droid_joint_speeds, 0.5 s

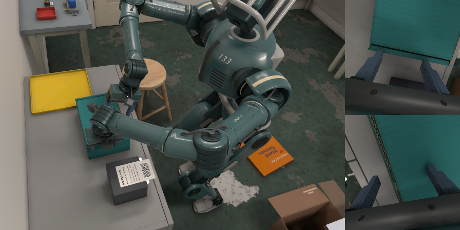R joints 103 18 -108 104 -102 71 -2, 472 -20 73, 35 1 -94, 94 2 35, 87. L joints 102 31 -109 80 -67 68 -46, 542 122 85, 1 -26 -96, -100 -2 0, 70. Torso joints 312. Base. Camera 590 692 906, -29 -59 -76, -94 33 11

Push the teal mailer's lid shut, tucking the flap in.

[0.05, 0.02, 0.05, 0.01, 0.06, 0.04, -0.01, 0.22, 0.07, 0.05, 0.03, 0.05, 0.02, 0.06, 0.00, 0.36, 0.000, 0.000, 0.000, 0.000]
